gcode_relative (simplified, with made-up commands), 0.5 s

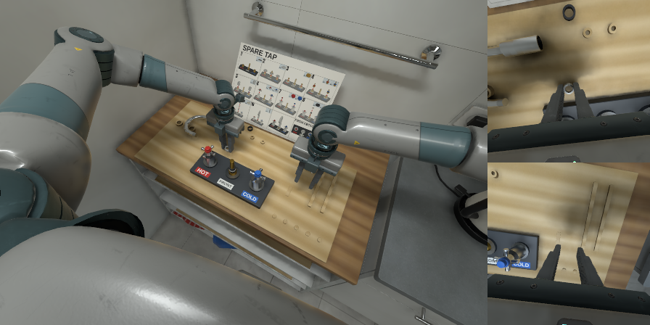R 512 -7 115, 0 0 -100, -10 -100 0, 37. L 587 311 32, 0 0 -100, -10 -100 0, 22. Base. Head 24 56. Camera 122 31 739, 50 23 -84, 41 -91 0

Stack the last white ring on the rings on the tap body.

T2 G91 G1 X-44.9 Y-32.3 Z87.5 A0.0 B0.0 C0.0 S9.5
